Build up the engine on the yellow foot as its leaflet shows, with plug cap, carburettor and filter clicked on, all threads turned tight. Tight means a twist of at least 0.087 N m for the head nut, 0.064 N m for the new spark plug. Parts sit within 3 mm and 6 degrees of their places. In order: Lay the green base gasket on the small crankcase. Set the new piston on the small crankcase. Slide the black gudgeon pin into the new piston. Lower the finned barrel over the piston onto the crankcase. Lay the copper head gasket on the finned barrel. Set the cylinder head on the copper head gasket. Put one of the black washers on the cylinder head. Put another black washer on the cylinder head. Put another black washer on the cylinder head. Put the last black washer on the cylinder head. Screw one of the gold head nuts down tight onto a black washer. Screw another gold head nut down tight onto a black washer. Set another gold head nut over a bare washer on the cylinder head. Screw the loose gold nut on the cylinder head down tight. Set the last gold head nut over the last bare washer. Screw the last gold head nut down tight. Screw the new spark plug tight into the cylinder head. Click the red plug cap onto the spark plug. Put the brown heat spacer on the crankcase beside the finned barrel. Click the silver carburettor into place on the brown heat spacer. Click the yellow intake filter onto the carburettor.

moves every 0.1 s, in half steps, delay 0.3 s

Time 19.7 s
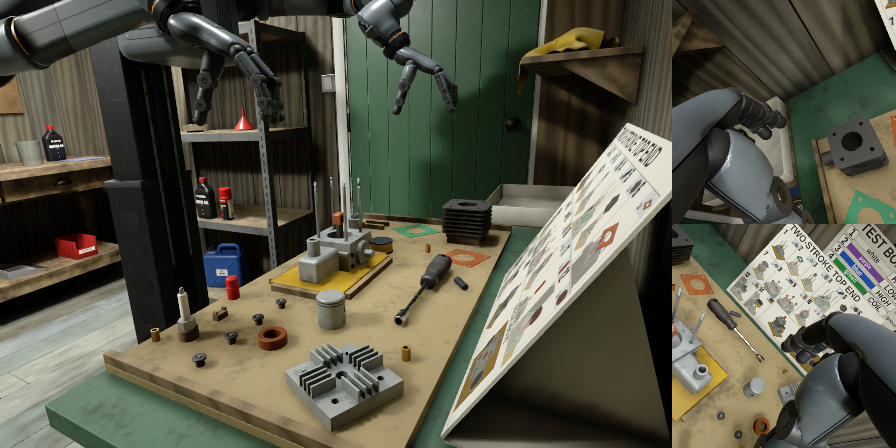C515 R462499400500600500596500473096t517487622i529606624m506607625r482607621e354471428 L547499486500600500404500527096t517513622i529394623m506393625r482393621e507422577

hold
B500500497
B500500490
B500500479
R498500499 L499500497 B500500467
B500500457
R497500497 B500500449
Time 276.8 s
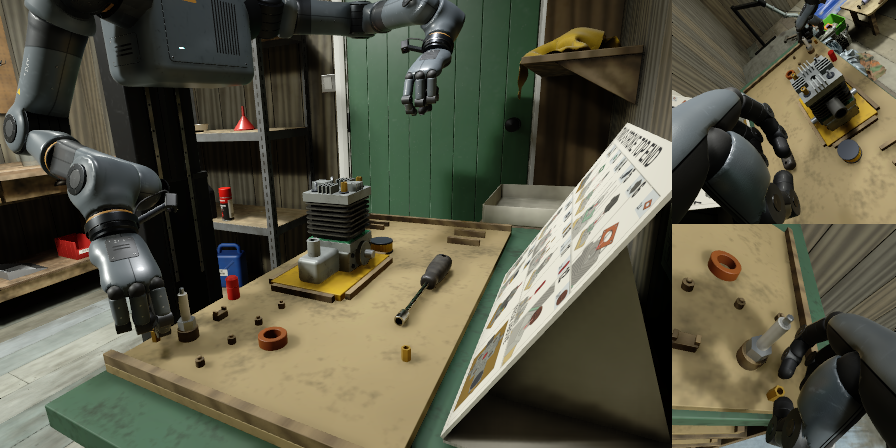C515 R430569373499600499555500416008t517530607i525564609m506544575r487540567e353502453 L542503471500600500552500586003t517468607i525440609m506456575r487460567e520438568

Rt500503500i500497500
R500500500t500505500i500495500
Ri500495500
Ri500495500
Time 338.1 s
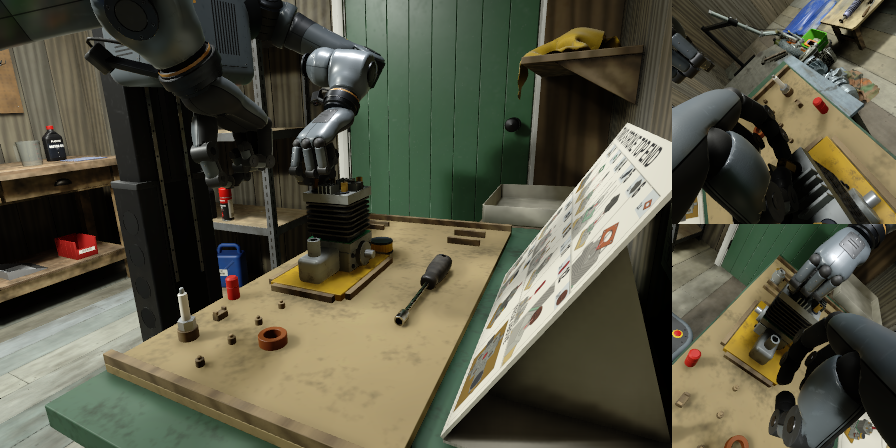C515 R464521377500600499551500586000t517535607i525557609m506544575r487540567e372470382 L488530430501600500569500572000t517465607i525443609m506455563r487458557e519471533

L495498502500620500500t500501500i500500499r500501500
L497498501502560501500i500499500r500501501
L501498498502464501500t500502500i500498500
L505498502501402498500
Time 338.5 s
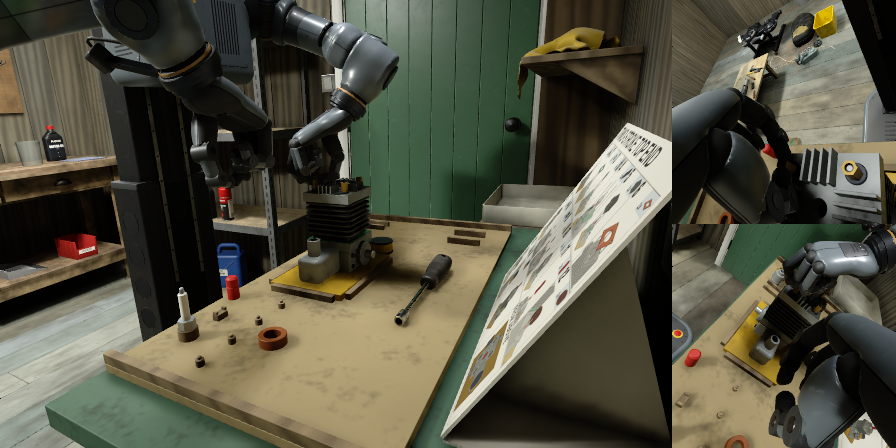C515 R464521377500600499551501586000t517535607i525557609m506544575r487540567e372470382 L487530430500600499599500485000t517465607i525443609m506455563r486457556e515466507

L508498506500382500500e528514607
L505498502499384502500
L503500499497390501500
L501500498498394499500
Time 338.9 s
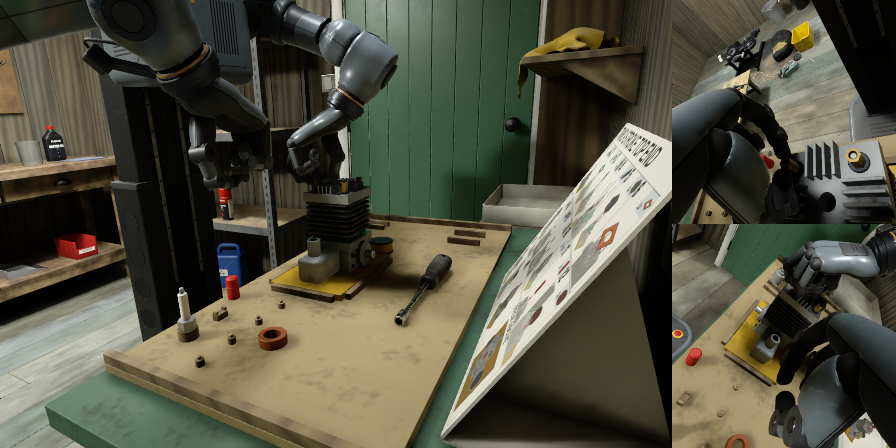C515 R464521376500600500551500586000t517535607i525557609m506544575r487540567e372470382 L487530429501600500600499503002t517466607i525441609m506455563r487458557e517468514

L502500501500396500500
L500500504497396501500e459568560
L500500504497388501500m500500502r500500501
L498498504498382499500
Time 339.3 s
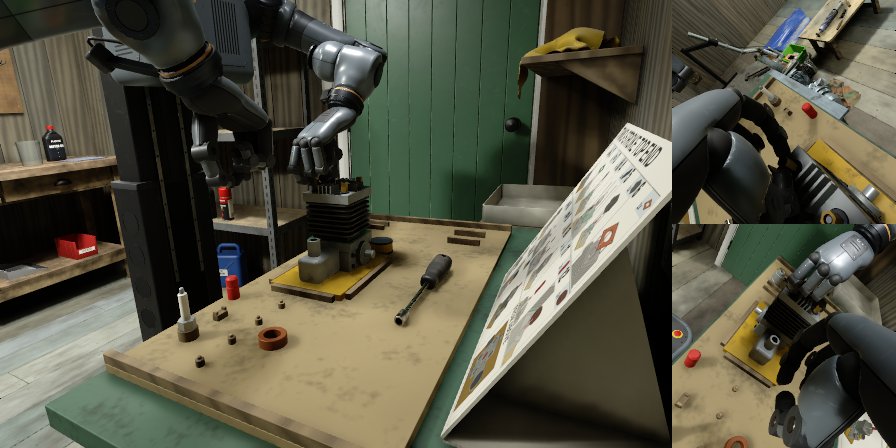C515 R464521377500600500551500586000t517535607i525557609m506544575r487540567e372470382 L488530430501600500565499576002t517467607i525440609m506455563r487458557e520470534

L499498502499380497500
L499500502499378497500t501497501m500501510r500502509
L499500502499378497500t501495500
L497500503499378497500e410556423
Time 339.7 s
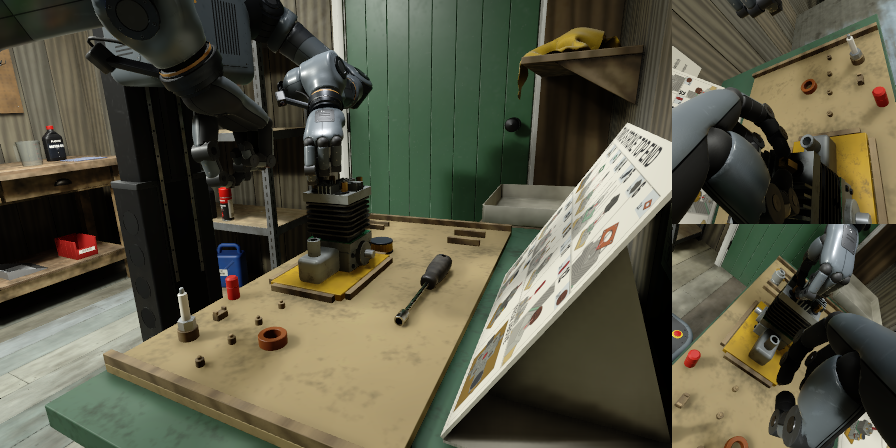C515 R464520377500600499551500586000t517535607i525557609m506544575r487540567e372470382 L488530431499600500490500600002t517467607i525441609m506455565r487458558e508487543

L495500502502378496500t501499499i500501500
L496500500502396496500t502497498i500503499m500500498r500499498
L497500497501478498500t502494497i500506497m500500497r500500497
L502500495501566498500m500500497r500500497e555482547
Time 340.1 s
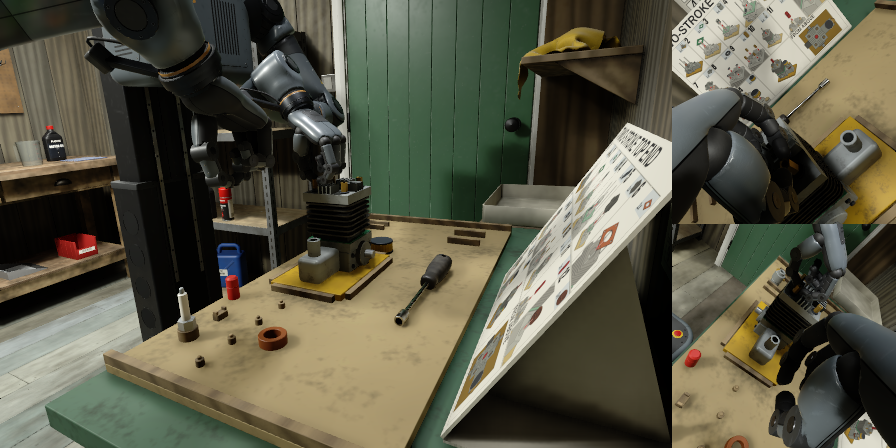C515 R464521377500600499551500586000t517535607i525557609m506544575r487540567e372470382 L488530432499600499417500555000t516465608i525441608m506457574r487460566e489502533

L507500499501610498500t502493497i500506497m500500497r500500497
L507500499500618500500t502493497m500500497r500500497
L503500497500620500500m500500497r500500497e592436568
L502500495500620500500m500500497r500500497
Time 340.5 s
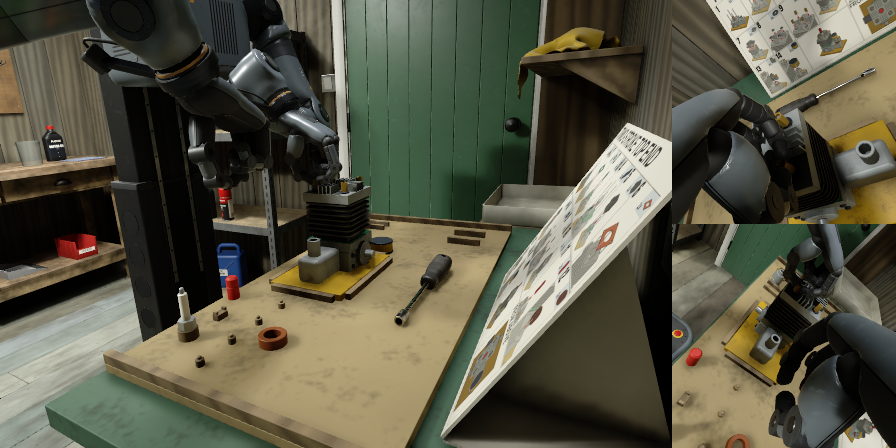C515 R464521376500600500551500586000t517535607i525557609m506544575r487540567e372470382 L488530431500600499412501548000t517465607i525443608m506456571r487460563e489502532

L501500494501620503500m500500497
L502498496499620502500m500500497r500499498
L502498496499614502500
L502500496499606502500m500499498r500499498
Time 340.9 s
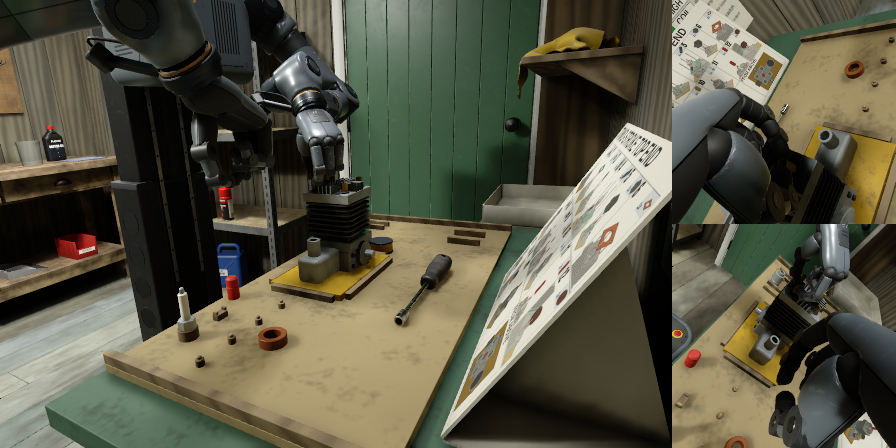C515 R464521377500600499551500586000t517535607i525557609m506544575r487540567e372470382 L488530431501600500471501596000t517464607i525443608m506456568r487460560e504491542

L500500496501604503500e533438434
L499498497502604501500
L497498497500608500500t501494498r500499499
L496498498499614502500
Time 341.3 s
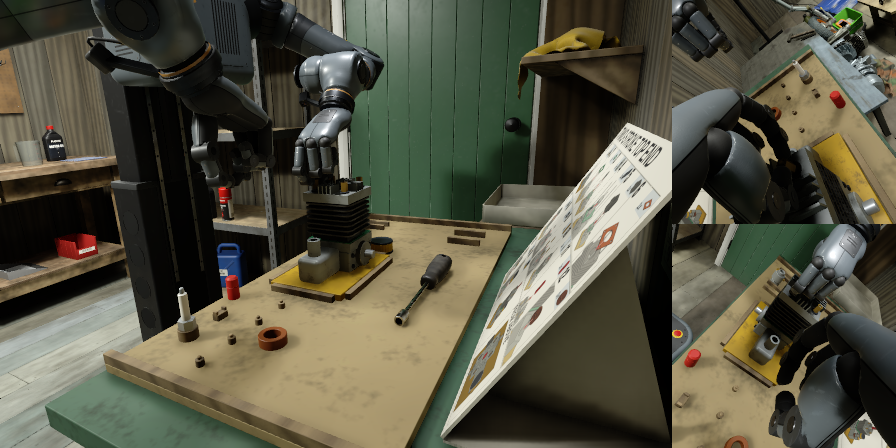C515 R464521377500600499551500586000t517535607i525557609m506544575r487540567e372470382 L488530430501600499552500585000t517464607i525443608m506456565r487459558e519471537

L496498500501620503500t501497499i500504499
L494498499502622501500t500500499i500501500r500501501
L496498500502576501500t500501500i500499500
L498498499502484501500t500502500i500498500
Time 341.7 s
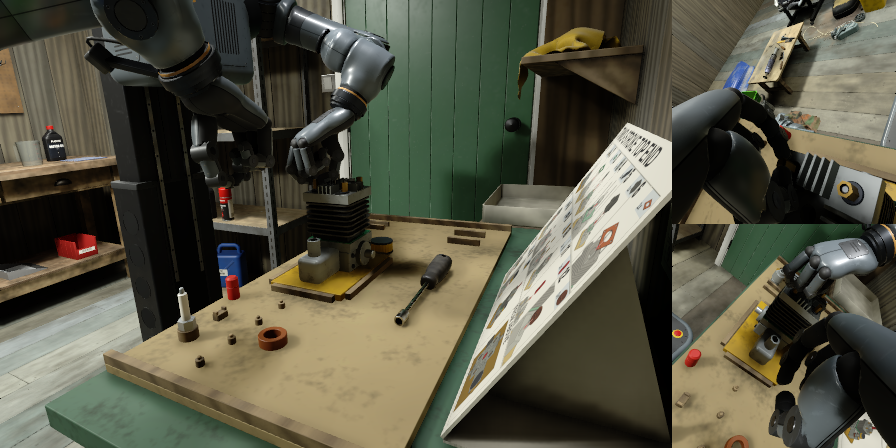C515 R464521377500600499551501586000t517535607i525557609m506544575r487540567e372470382 L487530430500600499599500512000t517464607i525442608m506455564r486458556e518465513

L504498502501412498500t500501500e529510577
L506498505500384500500
L506498505500382500500
L502500501499386502500i500501499
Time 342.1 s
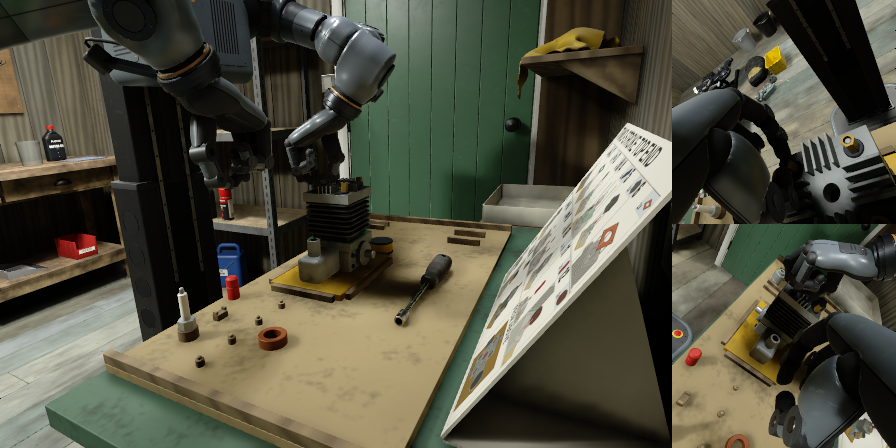C515 R464521376500600500551500586000t517535607i525557609m506544575r487540567e372470382 L486530429500600500598500479000t517465607i525441609m506455564r487459557e516465507

L501500498497390501500e491538592
L500500500498394499500i500502499
L501498503498394499500e457570564
L500498504498390499500
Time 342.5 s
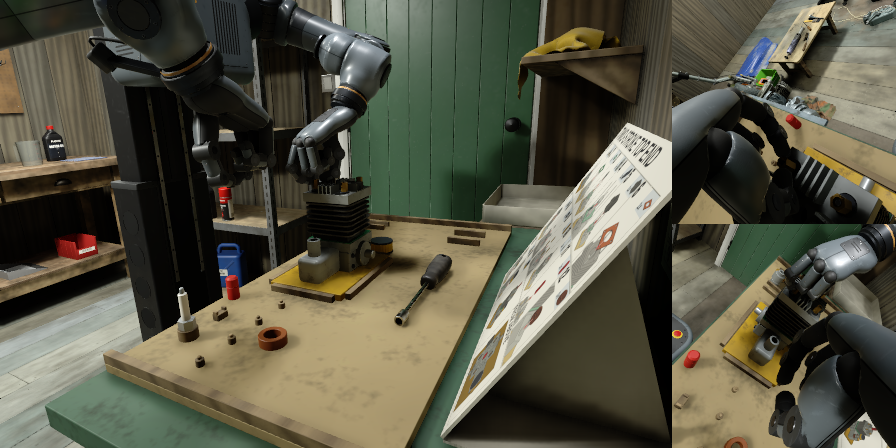C515 R464520377500600499551500586000t517535607i525557609m506544575r487540567e372470382 L488530430500600501581499559002t517466607i525440609m506455564r487459557e521467528

L498500504498382499500
L499500502498380499500
L499500502499380497500t500499501i500499501m500501511r500501509
L499500502499380497500t500496501
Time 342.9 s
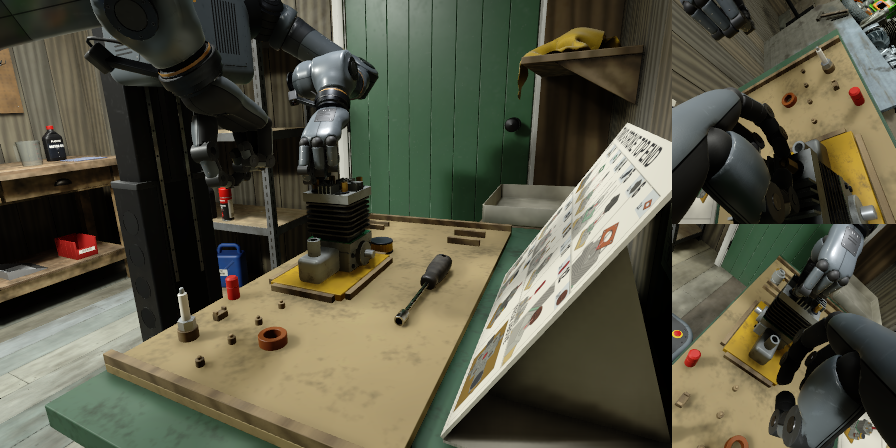C515 R464521377500600499551500586000t517535607i525557609m506544575r487540567e372470382 L488530431500600501503499600001t517466607i525441608m506455564r487459557e508486543

L497502503499384497500e414556428
L497500501500422496500t501499499i500502499
L498500499502468496500t502496497i500505498m500500497r500500498
Lt502494496i499507496r500500497
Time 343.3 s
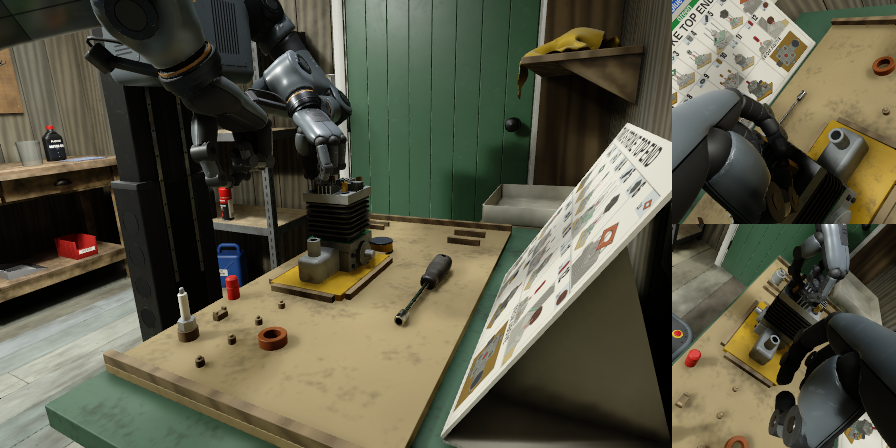C515 R464521377500600499551500586000t517535607i525557609m506544575r487540567e372470382 L488530432499600499425500566000t516465608i525440609m506457574r487460565e489502533

Lm500500497r500500497
L499500497500494500500t502493497m500500497r500500497
L499500497500456500500m500500497r500500497
L498500499500422500500m500500497r500500497
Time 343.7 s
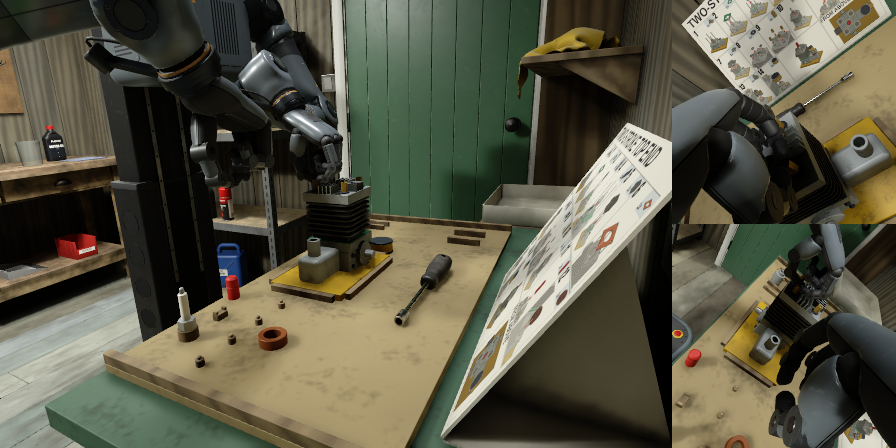C515 R464521377500600499551500586000t517535607i525557609m506544575r487540567e372470382 L488530432500600499412501547000t516464607i525443607m506456572r487460564e487503530

L499500497503474499500i500504499m500500497r500500497e480504476
L502502495503560499500m500500497
L504502495500608500500m500500497r500499498e587468579
L503500497499620502500i500505498m500500497
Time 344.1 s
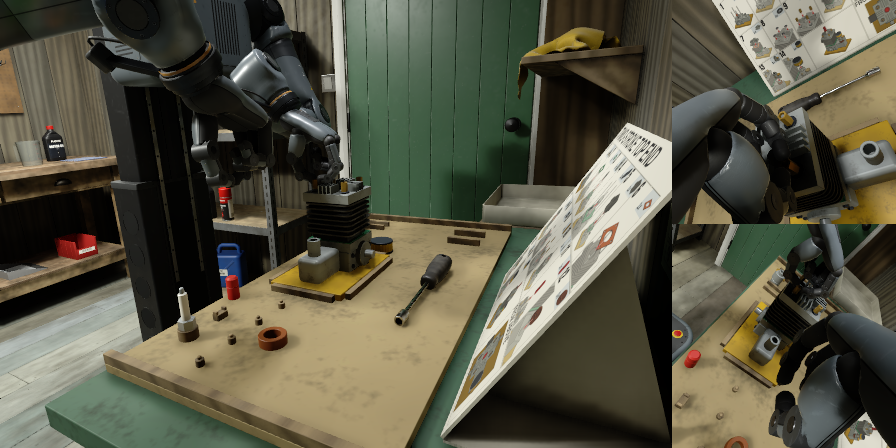C515 R464520377500600499551500586000t517535607i525557609m506544575r487540567e372470382 L488530432500600499401500516000t515464607i525443607m506456568r487460560e480505524

L502500495502620501500
L501500494500620500500t503493497i500506497m500499499r500499499e590426552
L498500495499622502500
L496500494499620502500
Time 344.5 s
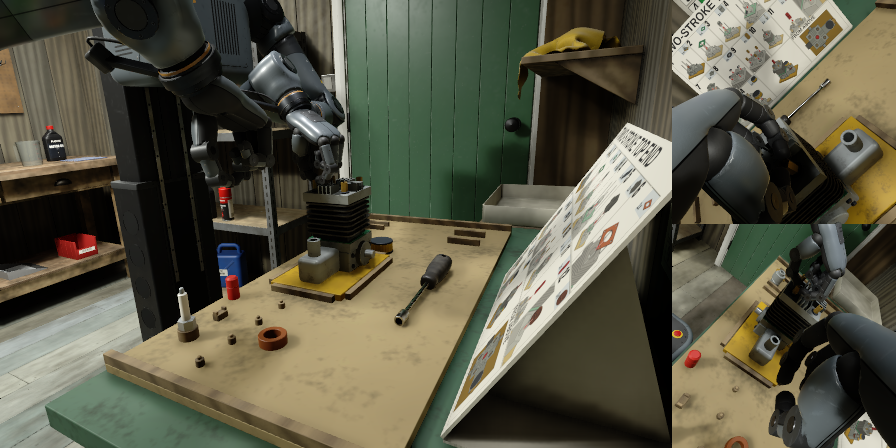C515 R464520377500600499551501586000t517535607i525557609m506544575r487540567e372470382 L488530432501600499431501572000t516464607i525443608m506456565r487459558e493499536

L497500497499614502500
L496500498501608503500
L496500498501604503500e536434435
L495500498499604502500
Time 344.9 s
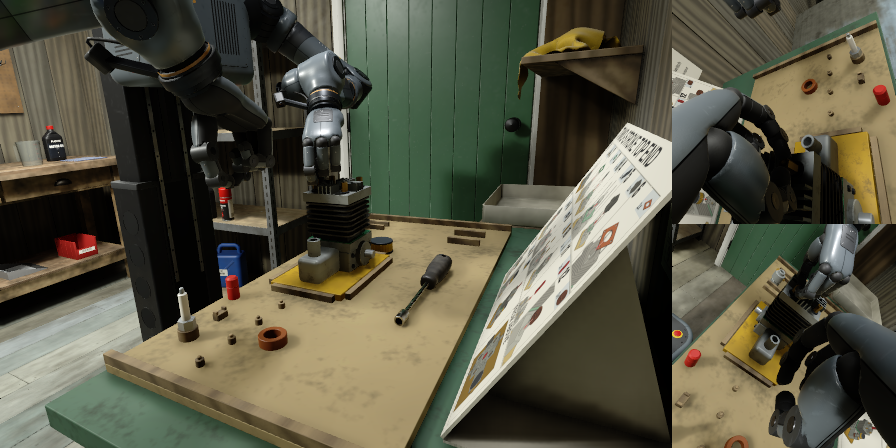C515 R464521377500600500551500586000t517535607i525557609m506544575r487540567e372470382 L488530430501600500513500599000t516464607i525443608m506455564r487458557e512482542

L494500499499606502500
L495500502502614501500
L495500502502618501500t502496499i500504498
L494500504500620500500t500499500i500501500
